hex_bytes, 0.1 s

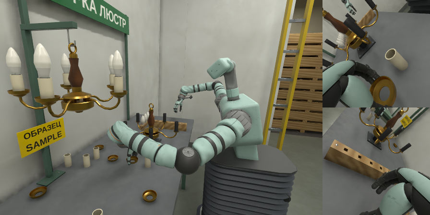R 162 377 1418, 0 100 0, -71 0 -71, 46, tips 13 10 105, 20 68 105, 5 68 106. L -133 432 702, 0 100 0, -20 0 -98, 51, tips 13 -7 104, 20 -72 106, 6 -71 105. Base. Camera 498, 0 24 97, 100 -2 0

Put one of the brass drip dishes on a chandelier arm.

8008008008008008006D080080080080080080080080080086B7577248008008008C2800800800800800800800800800800800800
